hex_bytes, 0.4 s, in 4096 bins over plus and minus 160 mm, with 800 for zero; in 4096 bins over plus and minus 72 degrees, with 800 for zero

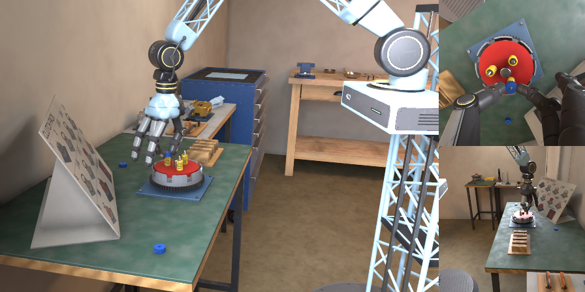R -145 389 1181, 0 100 1, -64 1 -77, 18, tips 0 -24 175, 30 95 176, 0 18 177, -30 95 176. Base. Camera 1353, 1 30 95, 100 -3 0

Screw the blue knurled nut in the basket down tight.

7FA8008007FC803899F9B800800800800800800800800800800800800800800800
